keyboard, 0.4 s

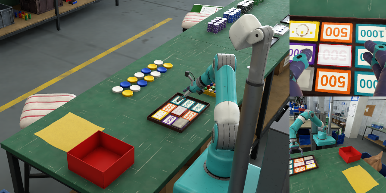R 209 1053 1758, -59 74 32, 48 1 87, 74, tips 0 -45 122, 10 44 124, -10 44 124. Camera 1973, 1 52 86, 100 -2 0

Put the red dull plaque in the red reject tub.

> a1 f10 s1
